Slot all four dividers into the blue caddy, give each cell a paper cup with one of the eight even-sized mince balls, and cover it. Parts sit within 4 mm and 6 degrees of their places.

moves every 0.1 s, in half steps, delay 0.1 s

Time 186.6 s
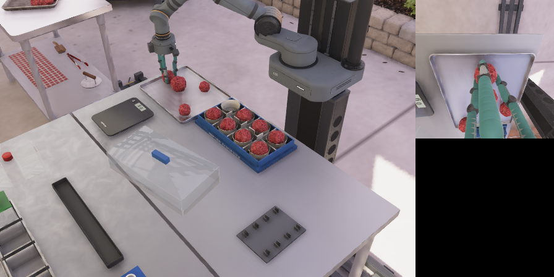C541 R442762663500600500517500599048e489655654

R500498500
R500484500
R500466500e516486502
R500446500
R500434500
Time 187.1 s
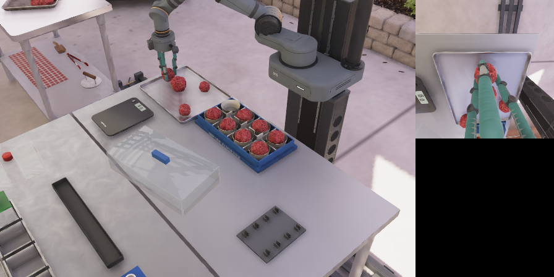C541 R442757663500600500517500599047e490653655

R499442499
R500458500500500500500
R500478500
hold
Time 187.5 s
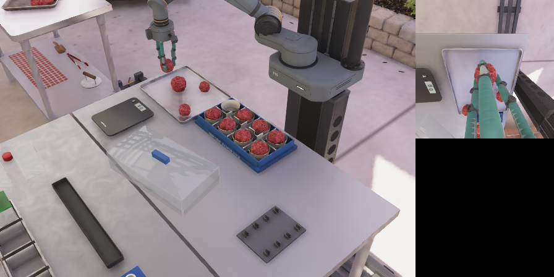C541 R442746663500600500517500599047e494648654

hold
hold
R510480490
R525464477
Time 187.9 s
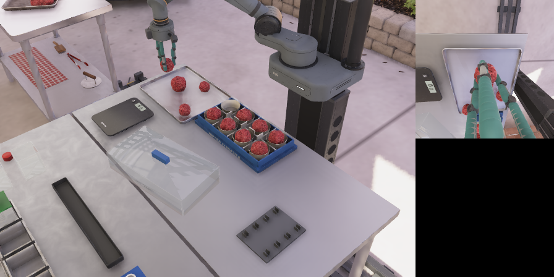C541 R442745663500600500517500599047e494648654

R549472453
R570492434
R578500428
R578500428
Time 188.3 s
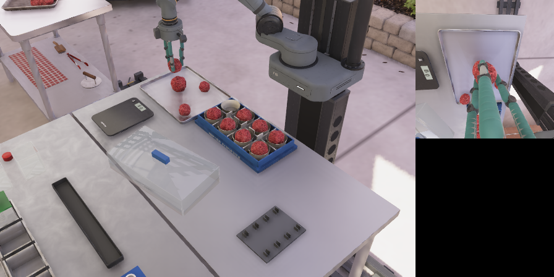C541 R453741652499600500517500599047e503639649

R578502426
R578502426e549478473
R578502426
R578500428
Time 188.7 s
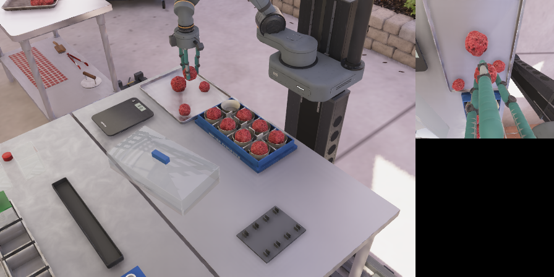C541 R470741635499600501517500599047e515631642

R577500427
R577502424
R578502426
R578500426
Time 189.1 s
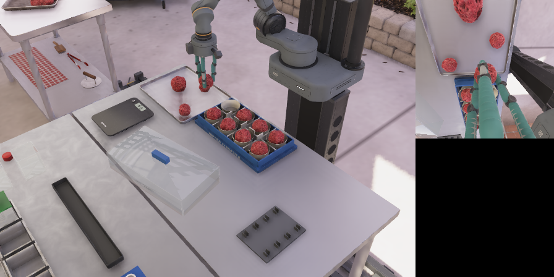C541 R487742619499600500517500599047e525626635

R578500426
R575502428
R565508438e518502475
R552514450e509506478
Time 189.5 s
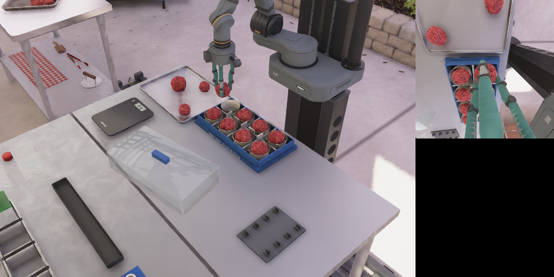C541 R504742603499600500517500599047e532623629

R529528472e494512473
R510540488
R499546496
R499540499
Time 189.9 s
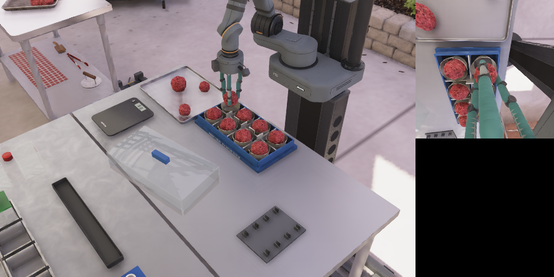C541 R509749598500600500517500599047e532626623

R500524500e495520491
hold
hold
hold
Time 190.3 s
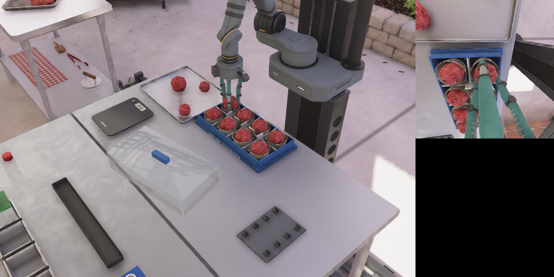C541 R509754598500600500517500599047e529629620

hold
hold
R501498501500500500518
hold
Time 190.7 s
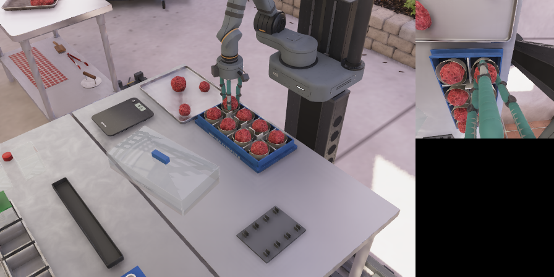C541 R509754598500600500517500599047e529629620

hold
hold
hold
hold
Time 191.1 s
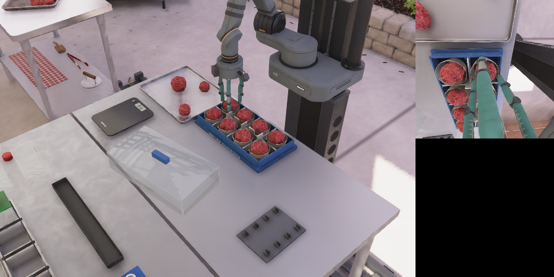C541 R509753598500600500517500599066e529629620

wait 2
R500474500
R497444497
R489426486500492500500
R478426471500484500482
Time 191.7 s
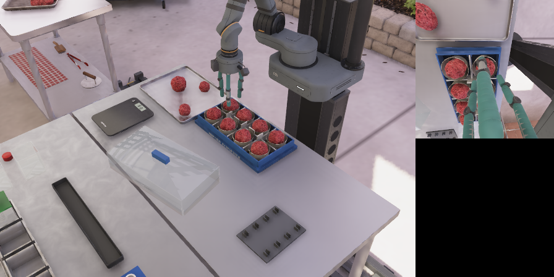C541 R509745597500600499516501599066e532626624

R464452451503474500500
R455482438503466500500
R448498431503464500500
R448498431501464501500
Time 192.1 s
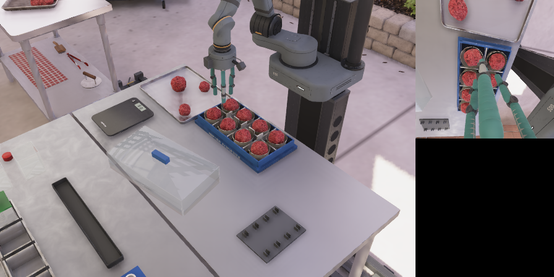C541 R500737586500600500495500600050e531625622

R451498434501462501500
R451498434501462501500
R448498431500464503500
R448496431499464501500
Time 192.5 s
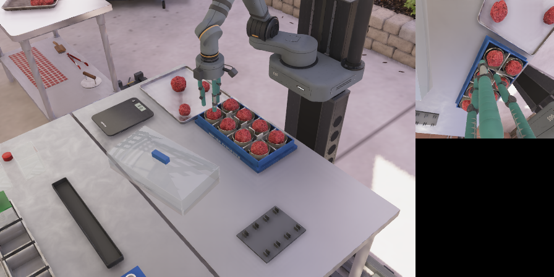C541 R489736571499600502467498594047e522629609

R451496434500464500500
R449498435501464501500
R449498432500464503500
R449498432500462503500
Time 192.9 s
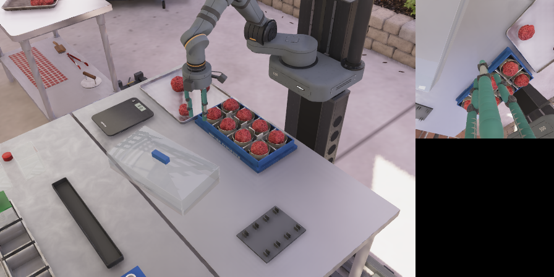C541 R478735557499600502442498582048e513635596

R451496434500462503500
R449496432501464501500e467540443
R449498432501464501500
R448500434500464503500
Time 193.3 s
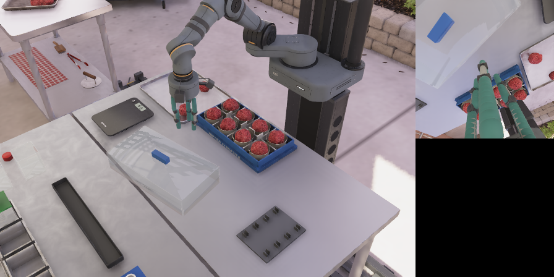C541 R466734542498600503422497562047e506642583

R449498432500464503500
R449496432501462501500
R448496431501462501500
R448498434501464501500
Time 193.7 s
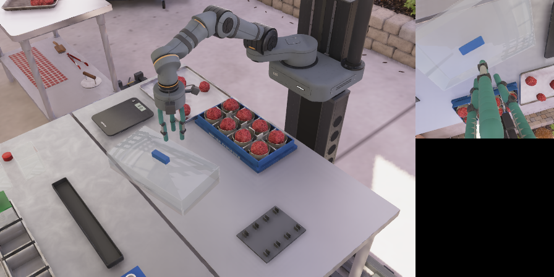C541 R455734527498600504407496538047e498652568

R457498447500472503500
R470498460500480503500
R484498480500488503500
R493500493
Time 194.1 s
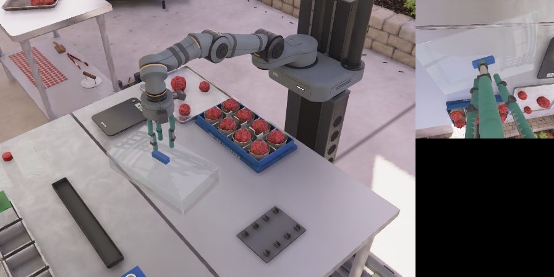C541 R447734517497600504402496519048e494666554

R494498500
hold
R499500499500500500500
hold
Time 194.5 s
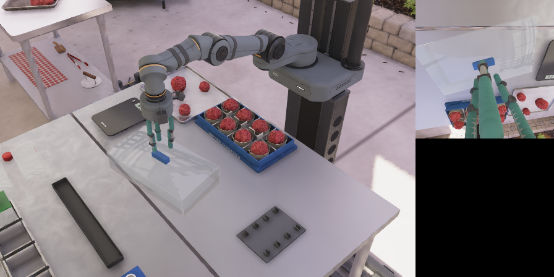C541 R447733517496600503402495518048e494667552

hold
hold
R499518499501498501500
R496536498504498504500
R494542500
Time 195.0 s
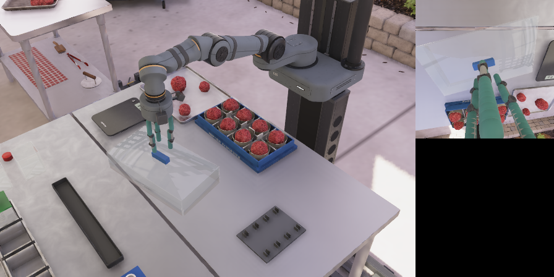C541 R446735516496600504402495518047e494668552

R496540501501500501500
R497536503
R497532500
R497518500499500501500
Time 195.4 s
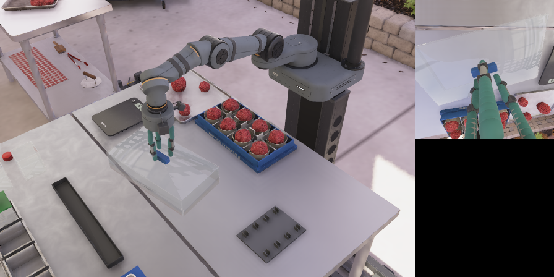C541 R446744517494600506402493517048e493670552

R500506500
hold
R500500500500500500479
hold
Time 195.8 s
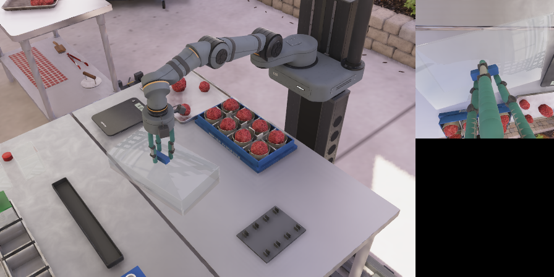C541 R445746517494600505402493517047e493670553

hold
hold
hold
hold
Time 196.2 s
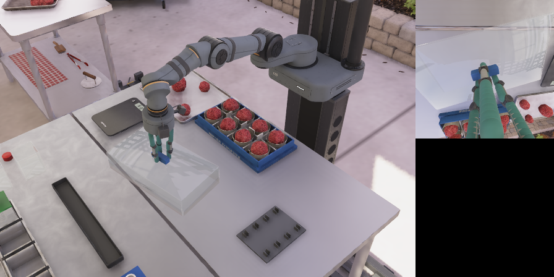C541 R445746517494600506402493517034e493671553

R500496500
R500478500500500500490
R500458500
R500450500
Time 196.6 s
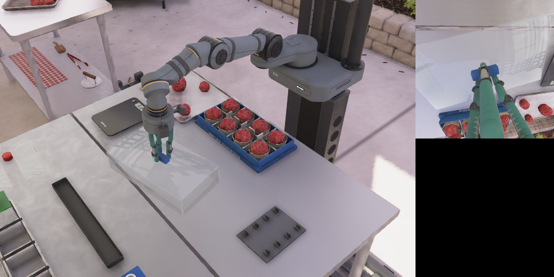C541 R445745517494600506402493517033e493670553

R501452499
R500470500
hold
hold
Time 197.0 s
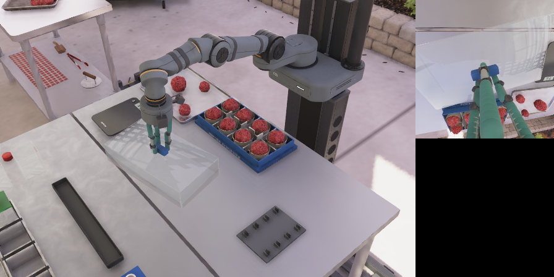C541 R445736517494600505402493517033e494668551

hold
R508470503
R518448510
R536450524500502500500e522434540
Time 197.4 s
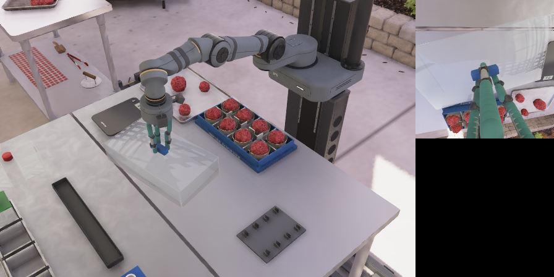C541 R446734517494600506402493517033e494667551

R556470538500506500500e528426562
R567480547500506500500
R579484554499506499500
R592488556500506497500
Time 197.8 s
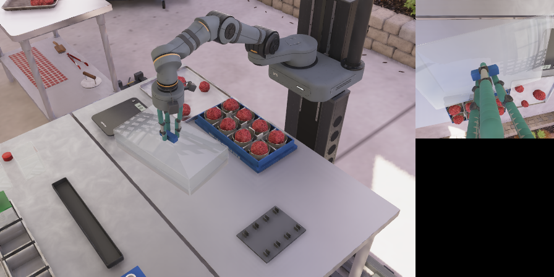C541 R456727524492600506403491520033e501651563

R599490560502508496500
R596490560502508496500
R593492560502506496500
R596492560502506496500
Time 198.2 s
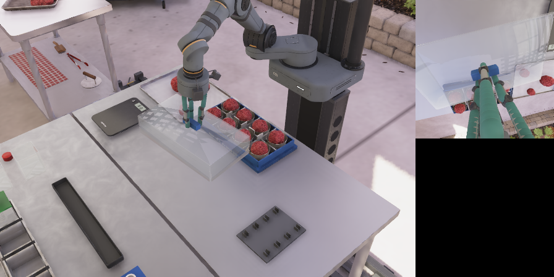C541 R476725536492600505404491526033e514637579

R596490560503506497500
R593490560503506497500
R593492560503508497500
R592492559503508497500
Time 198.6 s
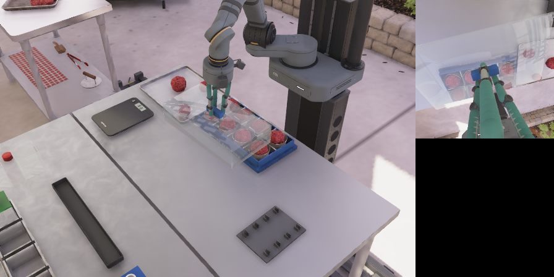C541 R499724551493600506406492532033e528626598

R592492559501506499500
R586498553501506499500
R563514540
R539530524503502497500
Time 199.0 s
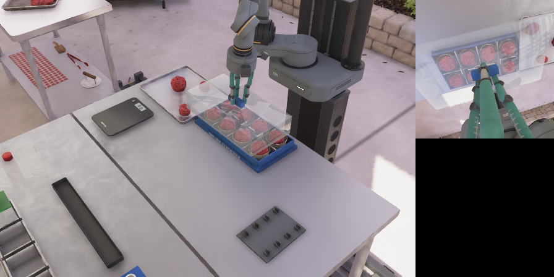C541 R516723562493600506407491537033e535623608

R518540510
R508536503
R503520500
R500504500
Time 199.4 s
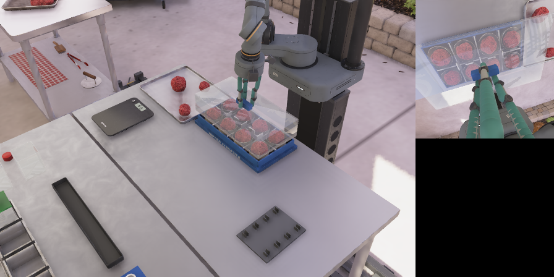C541 R522731566494600507408492537033e536623607

hold
R500498500
hold
hold
R500510500499502499500
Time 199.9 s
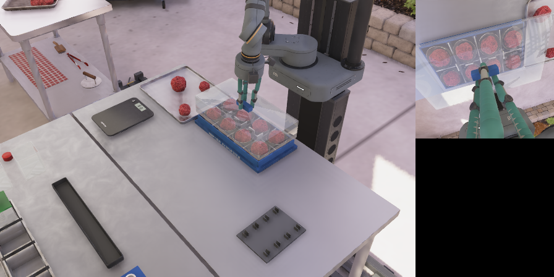C541 R522732565494600507408492537033e536623606

R500522500
R500528500
R501530499e498512480
R501532499e498518483
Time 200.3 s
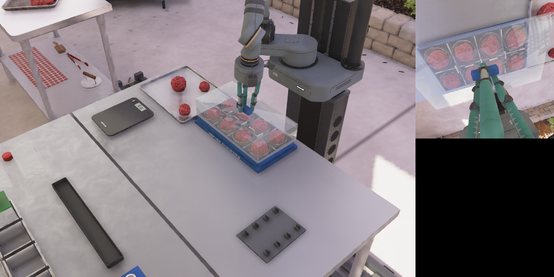C541 R522736565495600507408493538033e535624604

R499528501
R500514503
R500502500500500500500
R501498499
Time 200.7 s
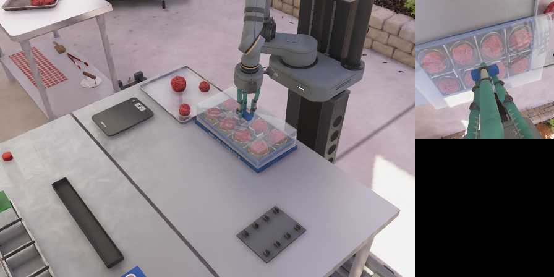C541 R522742565495600506408493538033e535627601

hold
hold
hold
R500500500500500500516
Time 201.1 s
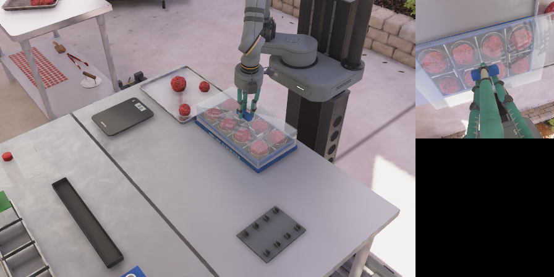C541 R522742565495600506408493538033e535627600

hold
hold
hold
hold
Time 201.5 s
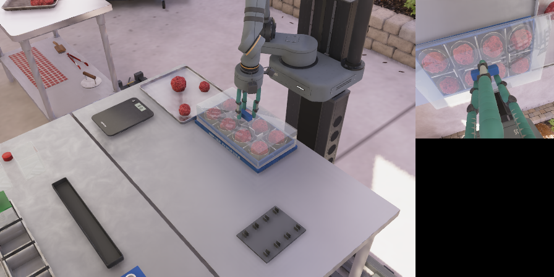C541 R522742565495600506408493538050e535627600

hold
R501490501
R501470499
R501450499499500499540
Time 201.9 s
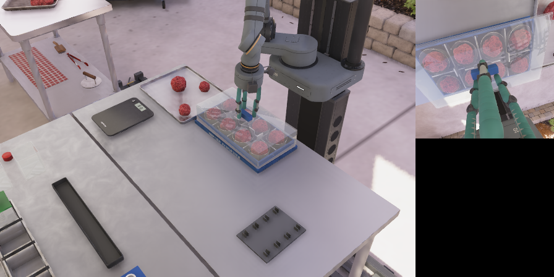C541 R522741565495600506408493538049e535627601

R501438499497500497540
R501426499496500496540
R502416496494500494540
R501420499494500494540
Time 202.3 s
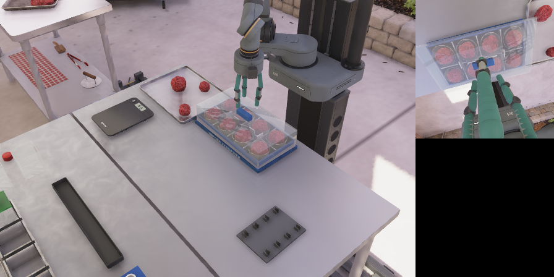C541 R522726565498600503408497538068e536623610

R500436500496500496540
R500460500497500497540
R501484499500500500537
hold
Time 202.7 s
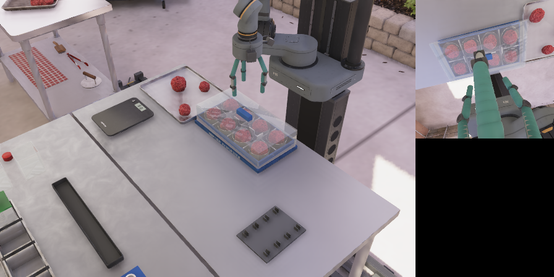C541 R522714565500600499408500538104e538621618

hold
hold
hold
hold
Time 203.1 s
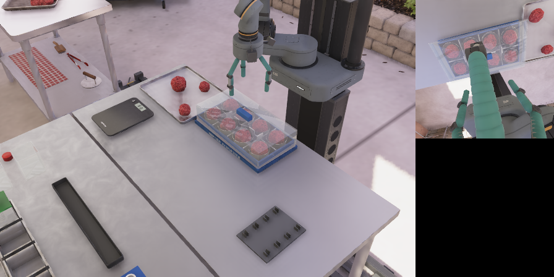C541 R523714565500600500408500538128e538621618

hold
hold
hold
hold
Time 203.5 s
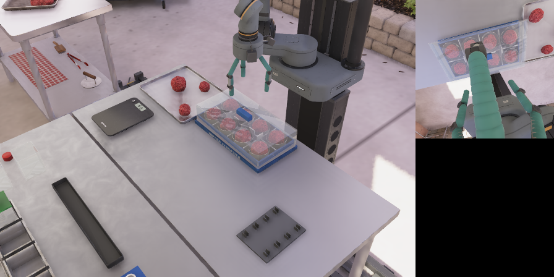C541 R523714565500600500408500538128e538621618

hold
hold
